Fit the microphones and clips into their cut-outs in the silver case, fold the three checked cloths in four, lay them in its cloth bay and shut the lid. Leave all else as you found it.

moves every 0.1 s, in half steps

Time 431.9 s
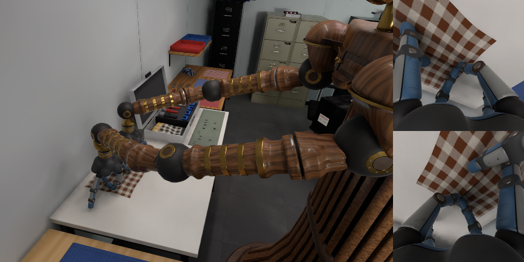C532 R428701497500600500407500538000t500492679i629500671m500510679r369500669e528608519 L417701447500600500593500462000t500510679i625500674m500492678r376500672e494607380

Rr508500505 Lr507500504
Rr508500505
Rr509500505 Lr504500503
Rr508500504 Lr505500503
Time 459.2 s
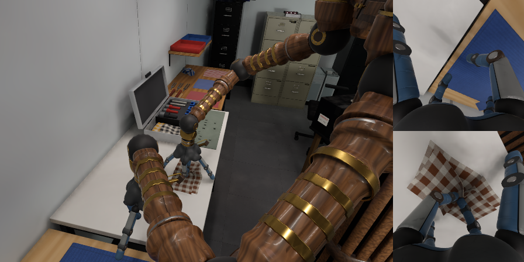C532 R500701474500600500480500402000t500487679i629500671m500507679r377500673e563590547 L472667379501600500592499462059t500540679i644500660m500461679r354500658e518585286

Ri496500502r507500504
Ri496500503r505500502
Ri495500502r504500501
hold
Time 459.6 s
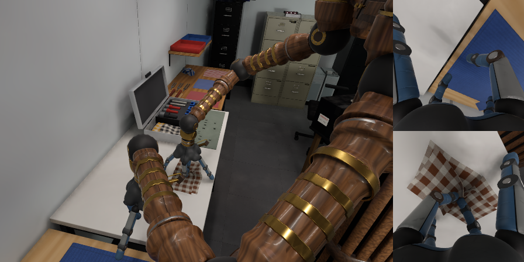C532 R500701474500600500480500402000t500487679i624500674m500507679r384500677e563590547 L472667379501600500592499462059t500540679i644500660m500461679r354500658e518585286

Ri502500498
hold
hold
hold
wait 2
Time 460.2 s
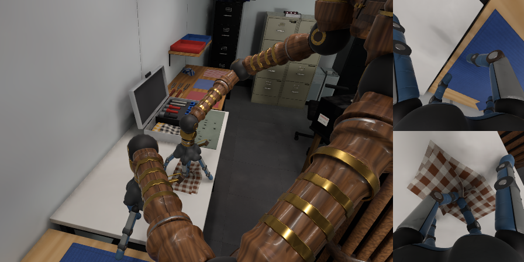C532 R500701474500600500480500402000t500487679i622500675m500507679r384500677e563590547 L472667379501600500592499462059t500540679i644500660m500461679r354500658e518585286

hold
R503496500
R503492500
R501482499
R501470499r500500501
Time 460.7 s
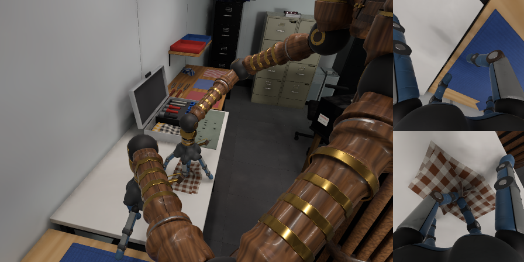C532 R500699474500600500480500402000t500487679i622500675m500507679r384500677e563589548 L472667379501600500592499462059t500540679i644500660m500461679r354500658e518585286

R503460500
R503454500 L503498500
R501450499r501500500
R501450499
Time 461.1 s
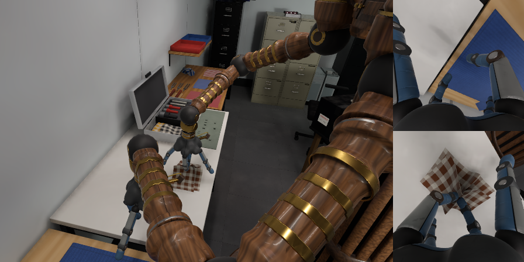C532 R500689474500600500480500402000t500487679i622500675m500507679r384500677e563585551 L472667379501600500592499462059t500540679i644500660m500461679r354500658e518585286

R503452500
R501452499
R500452500e488474508
R503452500e488472508
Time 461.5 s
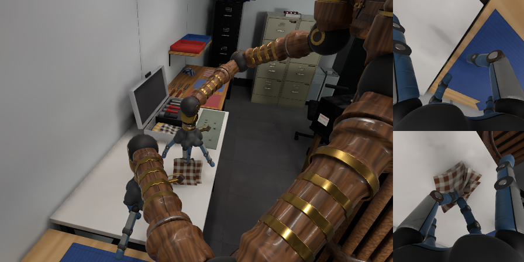C532 R500678474500600500480500402000t500487679i622500675m500507679r385500677e562580553 L472667379501600500592499462059t500540679i644500660m500461679r354500658e518586286

R501452499
R501452499
R503458500
R503466500
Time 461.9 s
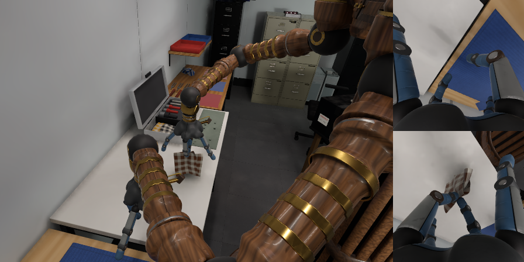C532 R500668474500600500480500402000t500487679i622500675m500507679r385500677e562575555 L472667379501600500592499462059t500540679i644500660m500461679r354500658e518585286

R503476500
R501484499
R500492500
hold
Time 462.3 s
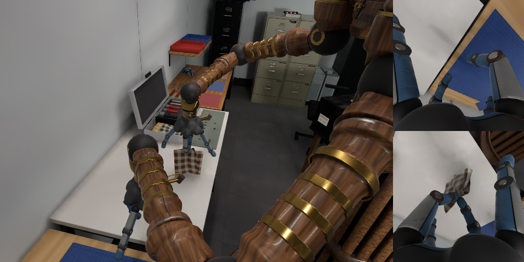C532 R500664474500600500480500402000t500487679i622500675m500507679r385500677e561573556 L472667379501600500592499462059t500540679i644500660m500461679r354500658e518585286

R503498500
hold
hold
hold
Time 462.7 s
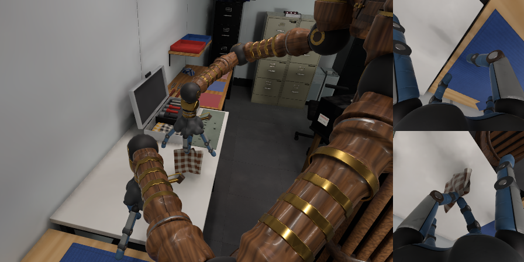C532 R500664474500600500480500402000t500487679i622500675m500507679r385500677e561573556 L472667379501600500592499462059t500540679i644500660m500461679r354500658e518585286

hold
hold
hold
hold
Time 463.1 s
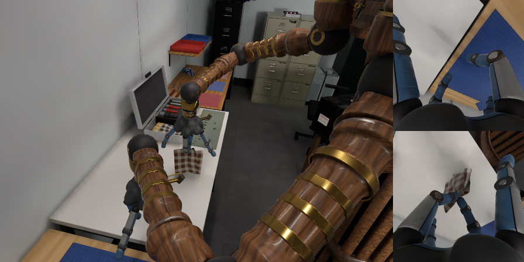C532 R500664474500600500480500402000t500487679i622500675m500507679r385500677e561573556 L472667379501600500592499462059t500540679i644500660m500461679r354500658e518585286

hold
hold
hold
hold
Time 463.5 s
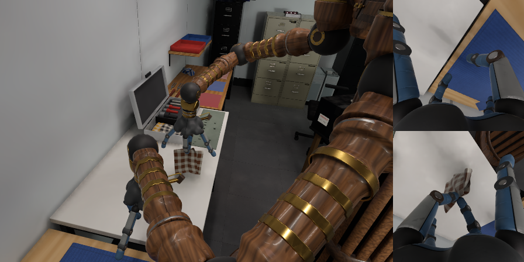C532 R500664474500600500480500402000t500487679i622500675m500507679r385500677e561573556 L472667379501600500592499462059t500540679i644500660m500461679r354500658e518585286

hold
hold
hold
R503500506500504500500
R504500516500510500500
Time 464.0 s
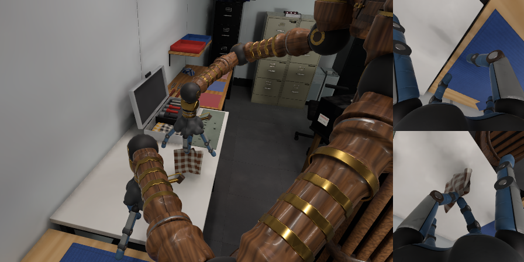C532 R500665474500600500479500402000t500487679i622500675m500507679r385500677e562574556 L472667379501600500592499462059t500540679i644500660m500461679r354500658e518585286

R505498528500516500500
R504496540500522500500
R505498550500530500500
R505498558500534500500e540504520
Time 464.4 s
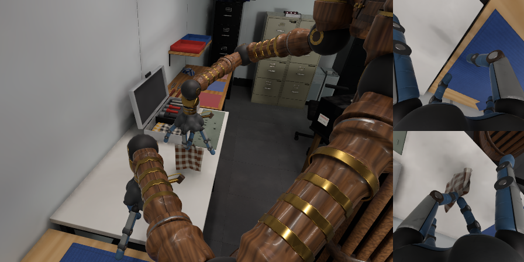C532 R501664483500600500462500407000t500487679i622500675m501507679r385500677e569575560 L472667379501600500592499462059t500540679i644500660m500461679r354500658e518585286

R505498561500536500500e542500521
R505498561500536500500e542502518
R506498560500536500500e540504517
R505498561500536500500
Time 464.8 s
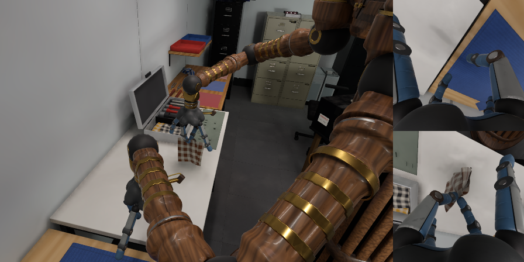C532 R502664496500600499438500422000t500487679i622500675m501507679r385500677e579575564 L472667379501600500592499462059t500540679i644500660m500461679r354500658e518585286

R505498561503536500500
R505498561503536500500
R506498560500534500500
R506498560500534500500
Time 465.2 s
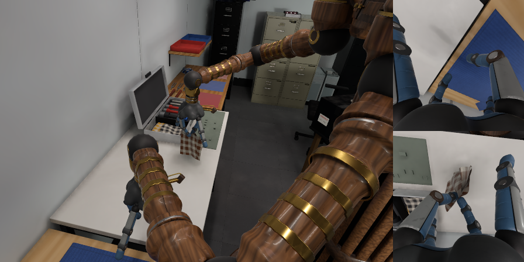C532 R503664510500600500419500441000t500487679i622500675m501507679r385500677e588577567 L472667379501600500592499462059t500540679i644500660m500461679r354500658e518586286

R506500560501536501500
R506502560501536501500e530504505
R508502558500536500500e527502505
R508502558500536500500
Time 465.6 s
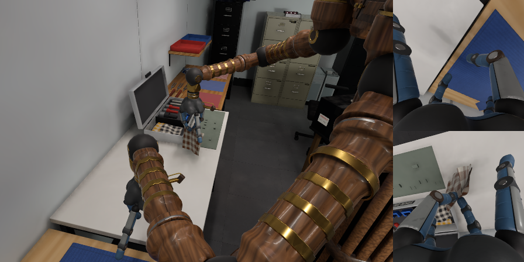C532 R504665524500600500406500466000t500487679i622500675m502507679r385500677e597578569 L472667379501600500592499462059t500540679i644500660m500461679r354500658e518585286

R509504560500536500500
R509506560501536499500
R511506558503536500500
R511506558501536501500
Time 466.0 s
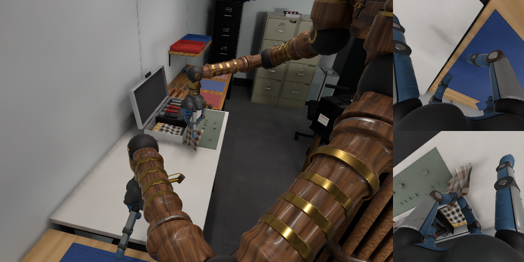C532 R505666537500600500400500494000t500487679i622500675m502507679r385500677e604580569 L472667379501600500592499462059t500540679i644500660m500461679r354500658e518586286

R509504557500536500500e518506499
R509504557500534500500e514500500
R509506557501520501500
R511506558
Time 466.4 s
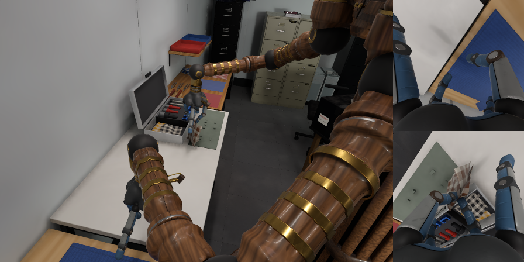C532 R507668550500600499401500517000t500487679i622500675m503507679r385500677e609581569 L472667379501600500592499462059t500540679i644500660m500461679r354500658e518585286

R510504551
R506502541
R505500528
R505498517
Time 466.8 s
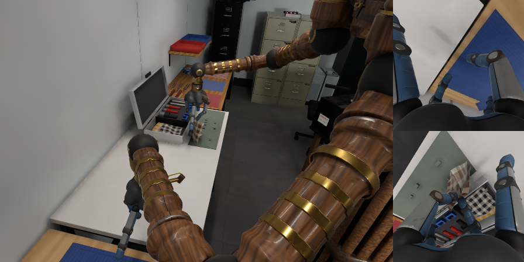C532 R508669560500600499401500517000t500487679i622500675m503507679r385500677e611580569 L472667379501600500592499462059t500540679i644500660m500461679r354500658e518585286

R504498507
hold
hold
hold
